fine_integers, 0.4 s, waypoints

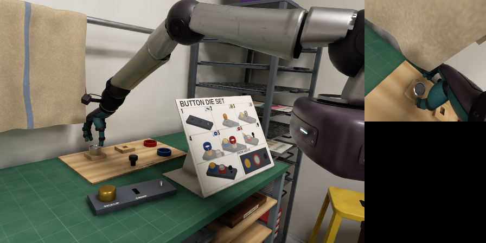R 761 -283 76, 0 0 -100, 91 -41 0, 61, tips 15 9 124, 24 85 126, 6 85 125, -10 40 66, -21 40 60. Base. Camera 267 502 369, 21 -95 -22, -97 -23 7
76124,-28281,7589,-26369,-17017,21,6125,1530,876,12428,2364,8510,12557,593,8492,12512,-1007,3969,6593,-2116,3955,5951,0,0,0

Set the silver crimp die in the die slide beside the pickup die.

76087,-28267,4376,-26361,-17011,-61,4943,1534,1571,12430,2362,7892,12558,591,7782,12516,-1011,3990,6505,-2173,3961,5913,-1,3,0
